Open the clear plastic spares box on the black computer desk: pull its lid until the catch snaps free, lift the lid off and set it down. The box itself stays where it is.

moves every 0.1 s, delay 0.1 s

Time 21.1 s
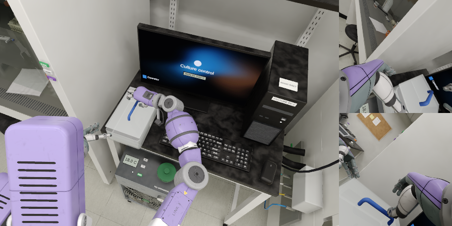C555 R471713411462583542422447533043t515518625i524576625m506576625r490540566e526693314 L434732383575527560566463434096t515512623i521398626m504394626r487393621e369755298

hold
hold
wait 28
R500512499501498500500t500505500i500495500m500495500
R499524498501497500500
R498530499500497500500t500505500i500495500m500495500
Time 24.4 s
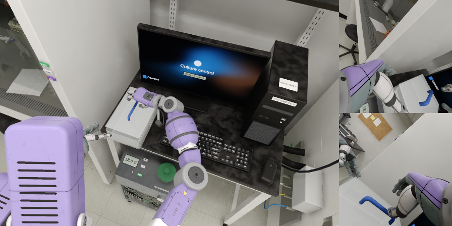C555 R471716410461582542421447531039t515520625i524574626m506574625r490540566e526694314 L434732383575527560566463434096t515512623i521398626m504394626r487393621e369755298

R498525501500497500500t500505500i500494500m500495500
R496519503t500504500i500495500m500495500
R495514504t500504500i500494500m500495500
R497508504t500505500i500494500m500495500
Rt499505500i500494500m500495500
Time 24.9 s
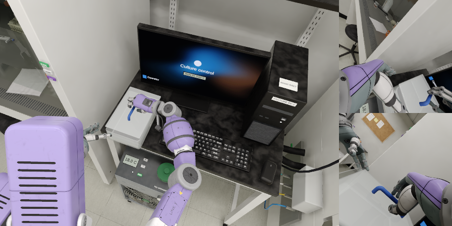C555 R469727411460582541420447529025t516526625i524565626m506566625r490540566e522700316 L434732383575527560566463434096t515512623i521398626m504394626r487393621e369755298

R500500500t499505500i500494500m500495500
Rt500505500i500494500m500495500
Rt500505500i500494500m500495500
R500500500t500505500i500494500m500495500
Rt500505500i500493500m500495500
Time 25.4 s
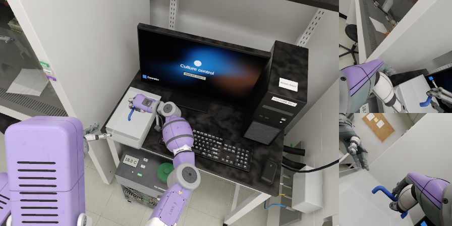C555 R469727412460582541420447529009t515533625i524557626m506559626r490540566e521700316 L434732383575527560566463434096t515512623i521398626m504394626r487393621e369755298

Rt500504499i499497499m500498499
R500496500t501513496i498494497m500495497r500500498
R500490500t502521492i497491495m500492495r500500497
R500482500t503522491i498490495m500491495
R500480500t503522491i498489496m499489495r500500497
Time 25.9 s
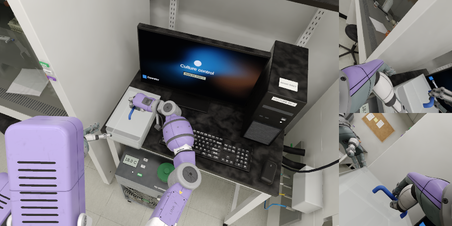C555 R469724412460582541420447529005t515536624i523554625m506557625r490540564e521699316 L434732383575527560566463434096t515512623i521398626m504394626r487393621e369755298

R500486500r500500497
R500494500t502521492
Rr500500497
hold
hold
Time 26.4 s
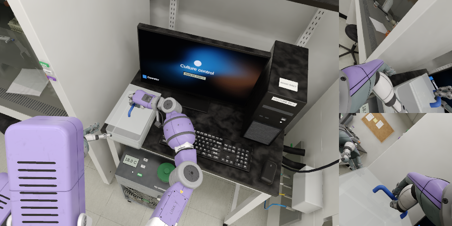C555 R469719412460582541420447529004t515536624i524554625m505556625r490540560e522696316 L434732383575527560566463434096t515512623i521398626m504394626r487393621e369755298

Rr500501497
hold
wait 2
Rm500490496r500501499
hold
hold
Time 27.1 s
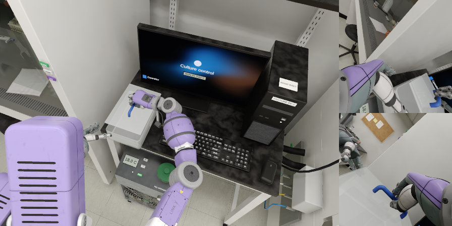C555 R469719412460582541420447529004t515536624i524554625m506556625r490542556e522696316 L434732383575527560566463434096t515512623i521398626m504394626r487393621e369755298

hold
hold
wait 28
R511499496501508500500
R522499492501515500500
R530499488501519499500e540498471
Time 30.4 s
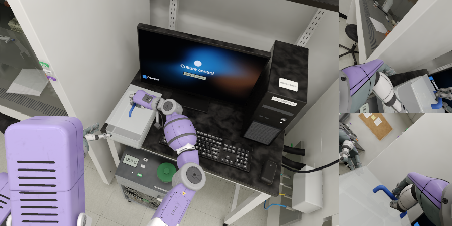C555 R471719411463582544422447534004t515536624i524553625m506556625r490542556e525696315 L434732383575527560566463434096t515512623i521398626m504394626r487393621e369755298

R528498489501519499500e535490472
R526498490502518500500e530480475
R525498491502518500500e525469479
R519499493501513500500e516469486
R511499495500508500500e508475493
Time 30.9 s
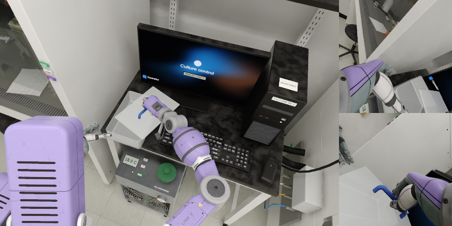C555 R486719406481581556437446556004t515536624i524553625m506556625r490542556e542689301 L435732383575527560566463434096t515512623i521398626m504394626r487393621e369755298

R501500498500504500500e499469501
R498501498500504501500i498491496m499489494r500501500e489449507
R508499497500505500500e484437506
R514498496500505500500e485451502 Le499500500
R513499496500505500500e489469500
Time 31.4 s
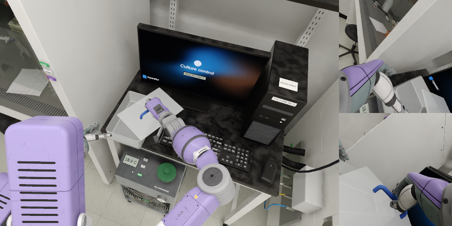C555 R490718405486580558442446561004t515536624i524553625m506556625r490543556e541667301 L434732383575527560566463434096t515512623i521398626m504394626r487393621e369755298

R514501496500509500500e488471499
R520500494500515499500e485468499
R526500493501518499500e488472496
R529500492501520499500e497485494
R529503494500519499500e503495494
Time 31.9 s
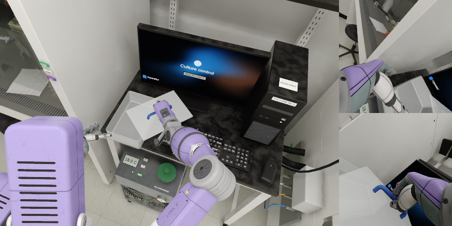C555 R500718402499579561458444572004t515536624i524553625m506556625r490543556e534651300 L434732383575527560566463434096t515512623i521398626m504394626r487393621e369755298

R529505495500519499500e503499496
R529506496500519500500e503502498
R529507497499519500500e503505500
R529506498500519500500e504508501
R529507498500519500500e505512502
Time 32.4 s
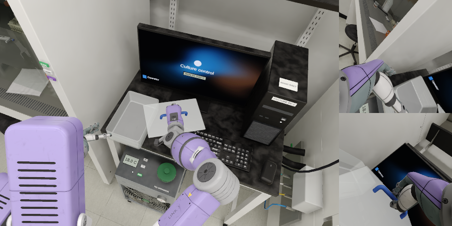C555 R516721399520579557484445582004t515536624i524553625m506556625r490543556e536650298 L434732383575527560566463434096t515512623i521398626m504394626r487393621e369755298

R529506498500519500500e507513500
R529506498500519500500e508518501
R530510501500519500500e507523504
R532514505500519500500e505527507
R530520513500516500500e502535511 Le499500500
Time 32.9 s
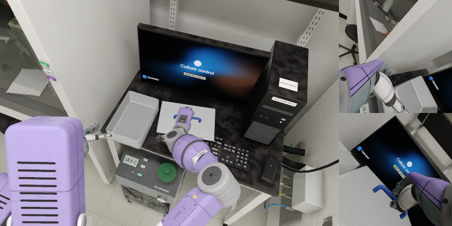C555 R533725399538579547513445582004t515536624i524553625m506556625r490543556e540659298 L434732383575527560566463434096t515512623i521398626m504394626r487393621e369755298

R525528522500511500500e499545514
R521529528500507500500e494547516
R518525531e488539517
R515517532501502499500e482529519
R512507532e478519520
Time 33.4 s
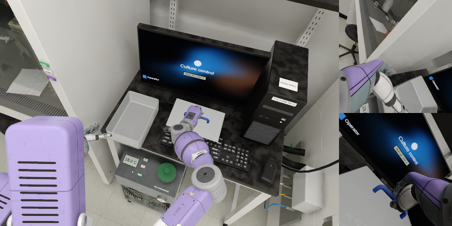C555 R546738411545580540526446580004t515536624i524553625m506556625r490543556e538679306 L435732383575527560566463434096t515512623i521398626m504394626r487393621e369755298

R509504530
R509502528502499500500
R506505522503499499500
R504508516505499498500
R501511509506499498500
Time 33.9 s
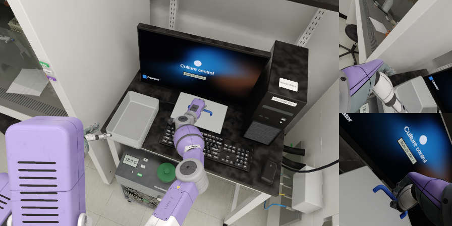C555 R551742424546578541526443578004t515536624i524553625m506556625r490543556e527689315 L435732383575527560566463434096t515512623i521398626m504394626r487393621e369755299

R500513504506499498500
R500510501505500498500
hold
R499501500
hold
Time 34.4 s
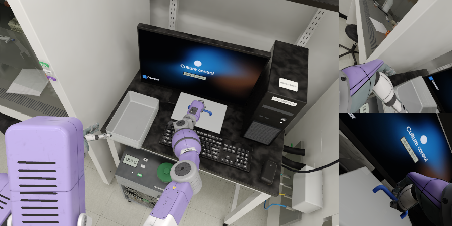C555 R551746426548574547525437574004t515536624i524553625m506556625r490543556e523696316 L434732383575527560566463434096t515512623i521398626m504394626r487393621e369755299

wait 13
R500500500t501518493i498493497m500492496
Rt500507498i499497499m500497499
R500499500t500499500i500501500m500501500
R500497500i500501500
R500497500t500498500i500501500m500501500
R501496499t500498500i500502500m500502500
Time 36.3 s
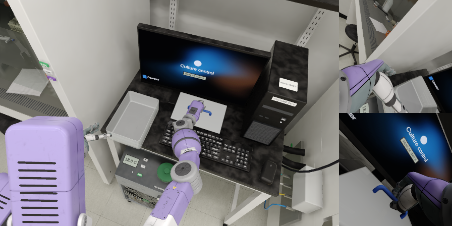C555 R551746426548574547525437574007t515534625i525555625m506558625r490543556e523696316 L434732383575527560566463434096t515512623i521398626m504394626r487393621e369755298

R500496497t500496500i500506500m500505500r500499501
R499495496t500490500i500513500m500511500r500498505
R497494491t500489499m500509500r500499505e511488494
R494490486t500494500i499508500r500499505e517482490
R493482479t500499500r500499505e524477485
